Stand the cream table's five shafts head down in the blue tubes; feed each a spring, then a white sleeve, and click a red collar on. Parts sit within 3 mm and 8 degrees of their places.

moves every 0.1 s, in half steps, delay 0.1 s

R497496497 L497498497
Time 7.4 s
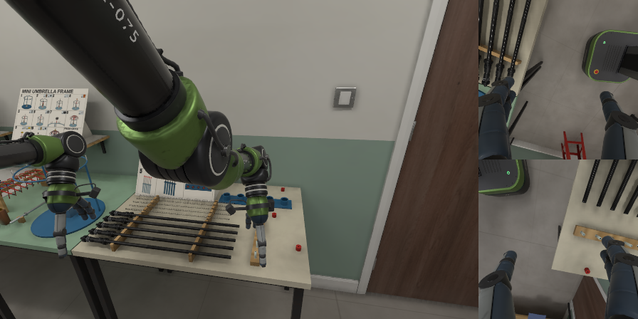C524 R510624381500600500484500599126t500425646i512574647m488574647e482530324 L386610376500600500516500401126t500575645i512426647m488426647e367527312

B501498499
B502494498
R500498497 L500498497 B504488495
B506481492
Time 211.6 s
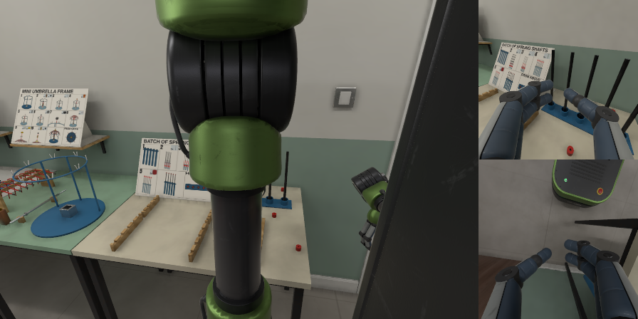C524 R609646398493599485401491488019t500481645i512518646m488518646e604596318 L500605450471508595596503529016t500517646i512484647m488484646e499599305

R500434500e500446503 L500434497e500446503
R500434497e500446503 L500436497e500446503
R500442497e500446500 L501442499e500446503
R500444497e500446500 L501444499e500446503
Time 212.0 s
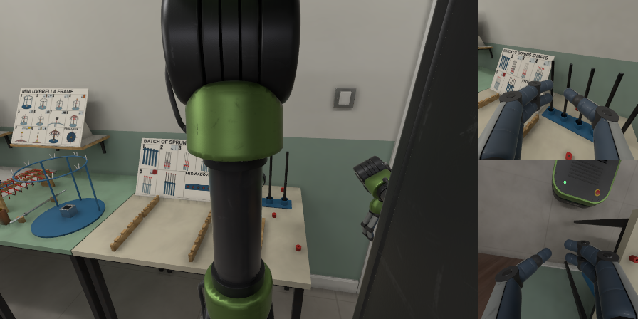C524 R609635398493599485401492488019t500481645i512518646m488518646e604587319 L500595449471508595596503529016t500517646i512484647m488484646e499590305

R500448497e500446500 L501446499e500446503
R500446497e500446500 L500446497e500446503
R500450497e500446500 L500448497e500446503
R501458499e500446500 L500458497e500446503
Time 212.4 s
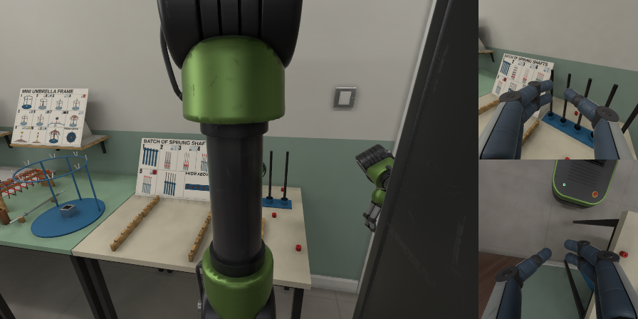C524 R609627398493599485401492488019t500481645i512518646m488518646e604578319 L500586450471508595596503529016t500517646i512484647m488484646e499581305

hold
hold
hold
hold
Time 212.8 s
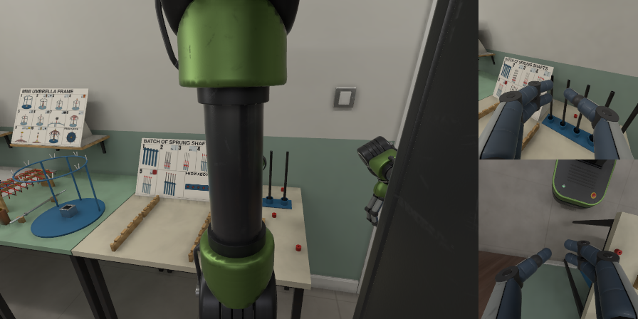C524 R609623398493599485401491488019t500481645i512518646m488518646e604574318 L500583449471508595596503529016t500517646i512484647m488484646e498577305

hold
B501498503
B502494508
B503490515
B504485521
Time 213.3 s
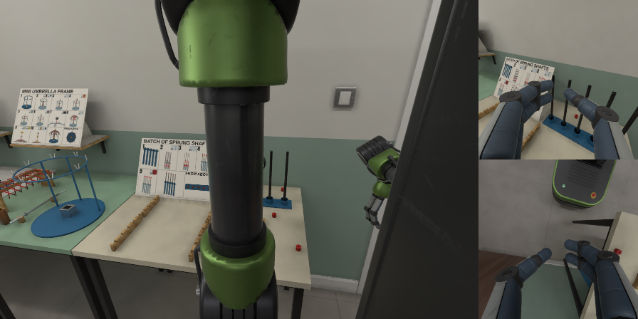C524 R609623399494599485401492486019t500481645i512518646m488518646e605574320 L498583449470508595595503530016t500517646i512484647m488484646e500577304

B506481527
B508477532
B509474538
B510470543
